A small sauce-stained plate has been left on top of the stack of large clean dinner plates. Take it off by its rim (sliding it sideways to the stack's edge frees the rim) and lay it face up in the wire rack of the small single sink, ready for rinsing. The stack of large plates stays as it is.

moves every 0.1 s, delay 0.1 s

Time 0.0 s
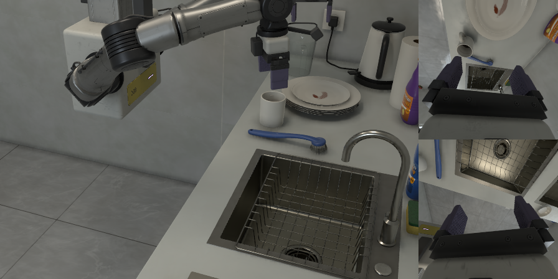C531 R540626528508600501517499402094e458601515 L582626638506599489596492473094e539611707

hold
B500497497
B500488491
B500476482
B501464472
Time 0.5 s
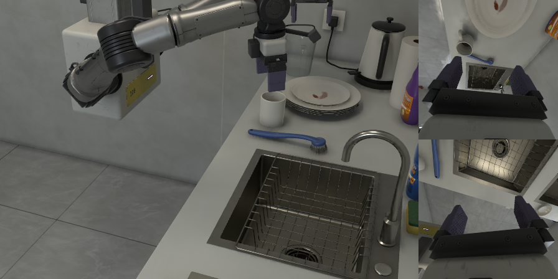C531 R537626524508600501516499401094e456601513 L581626633506599489596492472094e539611704

B502454464
B502446459
B504441455
B508439451
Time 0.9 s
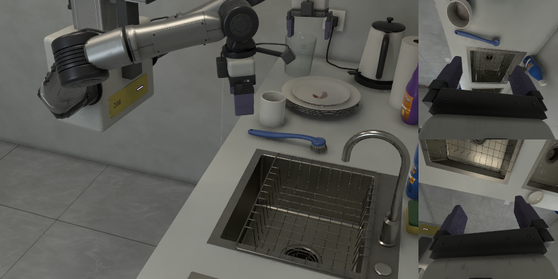C531 R516626492508600500504499400094e436601493 L572626595504599488592492461094e539611674

B510438450
B511440450
B513444453
B514450457
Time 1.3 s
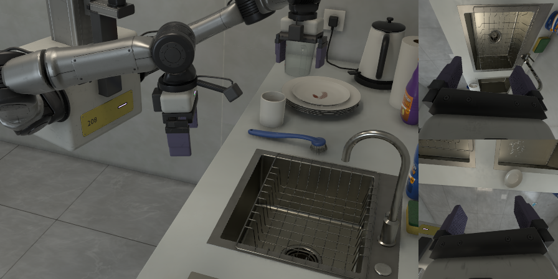C531 R486626453508600498489499401094e408601466 L557626546502599488585492447094e536611630

B514457463
B512467471
B508477479
B505487488
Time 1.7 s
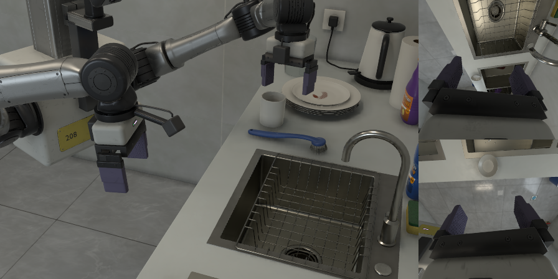C531 R466626428508600497479499402094e386601448 L546626513501599488579492439094e533611596

hold
hold
hold
hold
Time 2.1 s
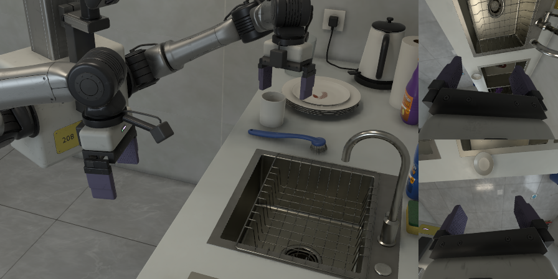C531 R463626426508600498477499403094e383601445 L545626510501599488578492438094e532611590

hold
hold
hold
hold
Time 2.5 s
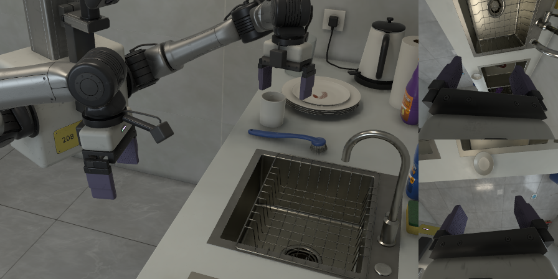C531 R463626425508600497477499403094e383601445 L545626510501599488578492438094e532611590

L503502505
L506503511500499499496
L511506520499498498500
L515508528499497497491
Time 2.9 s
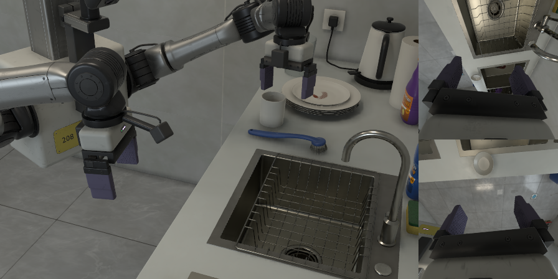C531 R463626425508600497477499403094e383601445 L547627513502599487578491439094e533612593

L520511536499496496500
L523513541499496496495
L524514544499495496500e503512542
L524513544499495495495e501511540
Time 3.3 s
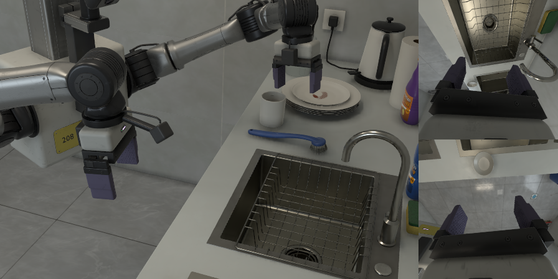C531 R463626425508600497477499403094e383601445 L556632529509599486581485444081e537617608

L524513544499496495500e500514539
L525514543499496495496e498516539
L525514544499495496500
L524513544499495496495
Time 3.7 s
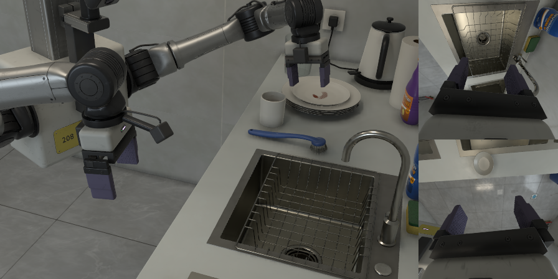C531 R463626425508600497477499403094e383601445 L567638548517597485583477450072e537623626

L524513543499496495500
L525513544500496495496
L525513544500495495500
L524513543499495495495e489515530
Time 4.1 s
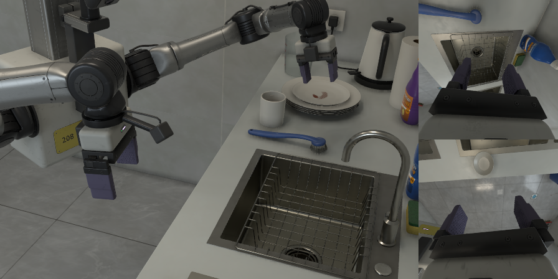C531 R463626425508600497477499403094e383601445 L579644567525596485585471456063e535631640

L524514544499496496500
L524513544499496496496
L524513544499495495500
L524513544499495495495
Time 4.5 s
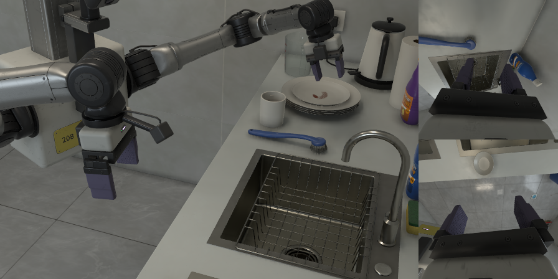C531 R463626425508600497477499403094e383601445 L590650586532593484585465462054e531638652

L524514544499495495500
L524514544499495495496
L524513544499496495500
L525513544499496495495
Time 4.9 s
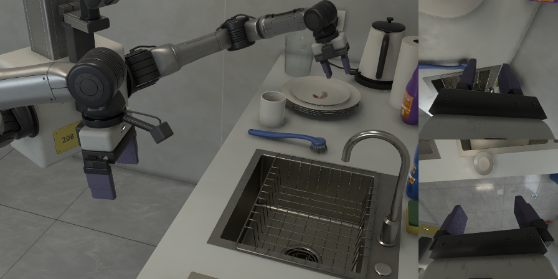C531 R463626425508600497477499403094e383601445 L601656606540591485585458469045e527645661

L524513544499495495500
L524513544499495495496
L524513544499495495500
L524513543499495495495
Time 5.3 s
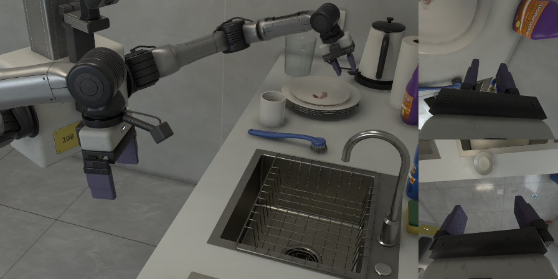C531 R463626425508600497477499403094e383601445 L613662625547587486584451476036e523649666

L524515542499496495500
L524517539499496496500
L521520529500497497500
L518522517500498497500
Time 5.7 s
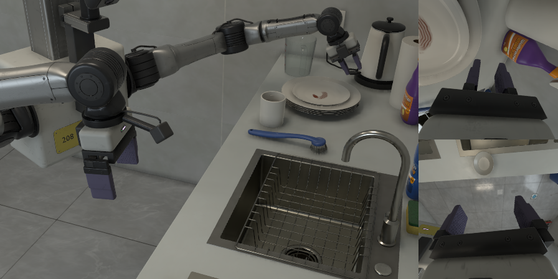C531 R463626425508600497477499403094e383601445 L622668641552584488582446481031e522651667

L515525507
L513527501
L510523498
L507516498e504498494
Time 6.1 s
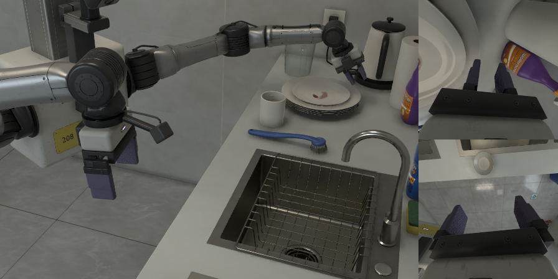C531 R463626425508600497477499403094e383601445 L630680645555583489581444483031e524652664

L504509499e502498496
Le501498498
hold
hold
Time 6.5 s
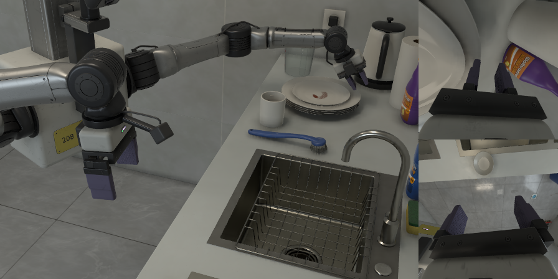C531 R463626425508600497477499403094e383601445 L631683645555583489581444483031e526651663

hold
L500503500
L500505500
L500506500
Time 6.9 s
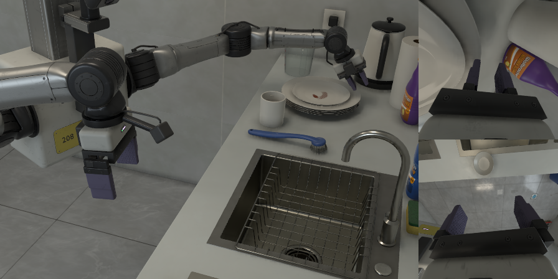C531 R463626425508600497477499403094e383601445 L631684645555583489581444483031e526651663

L500505500
L500505500
L500505500
L501506500
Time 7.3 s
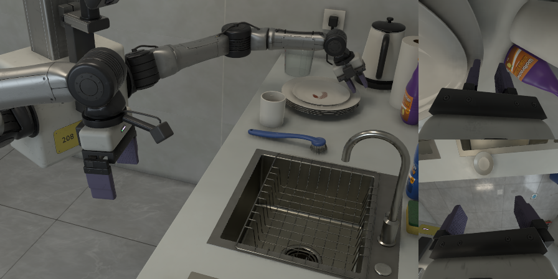C531 R463626425508600497477499403094e383601445 L631686645555583489581444483031e526651663

L501506500
L500505499
L500504499
L500504500
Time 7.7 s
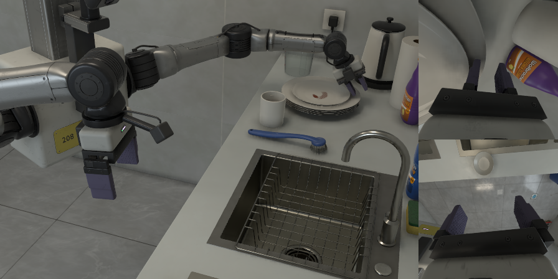C531 R463626425508600497477499403094e383601445 L632689644555583489581444483031e526652663

L500504500
L500504500
L500504500
L500504500
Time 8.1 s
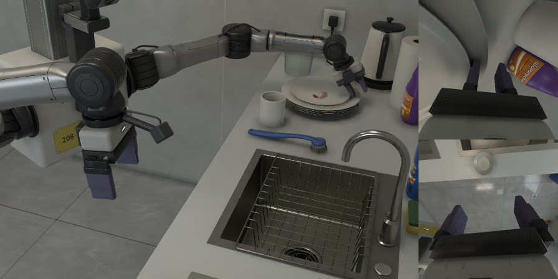C531 R463626425508600497477499403094e383601445 L632691644555583489581444483031e526652663

L500500500
hold
hold
hold
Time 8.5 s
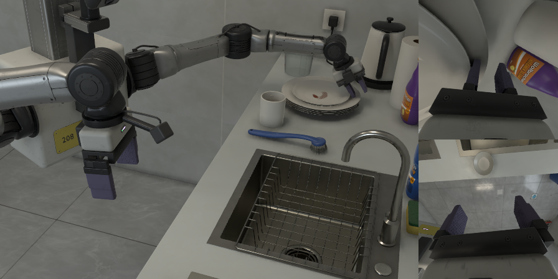C531 R463626425508600497477499403094e383601445 L632690644555583489581444483031e526652663

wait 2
L493501502
L486502504
L483503504
L483504503
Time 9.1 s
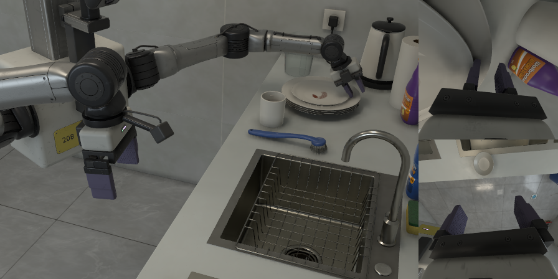C531 R463626425508600497477499403094e383601445 L630691645555583489581444483031e523653666

L483505503
L483505504
L483505504
L483505503
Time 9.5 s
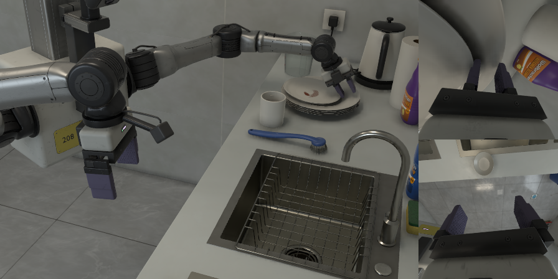C531 R463626425508600497477499403094e383601445 L622692647555583489581444483031e517656673

L482505503
L483502503
L486492503
L489481502499500500500
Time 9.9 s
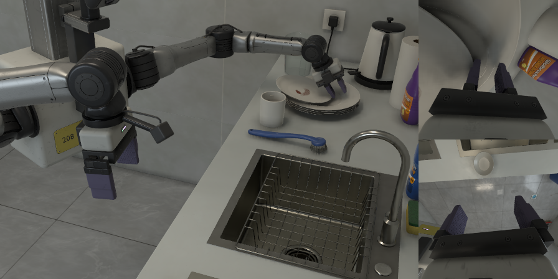C531 R463626425508600497477499403094e383601445 L615693648555583489581444483031e511659678

L486475503499500499500
L478475504499500497500
L464482506499500494500e466519520
L453489508499500492500
